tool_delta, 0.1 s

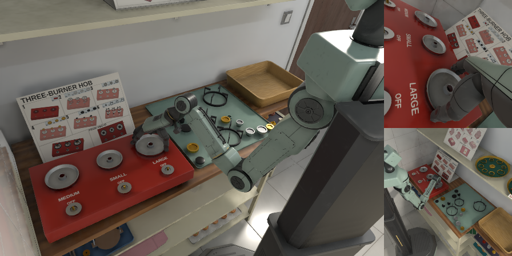R -93 820 823, 1 100 0, -99 1 16, 115, tips 26 -1 149, 30 146 140, 4 142 148, -13 52 67. Base. Camera 909, 6 65 76, 100 -9 0

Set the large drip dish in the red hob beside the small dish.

R500500500t497502501i500502498m500507497r500500500
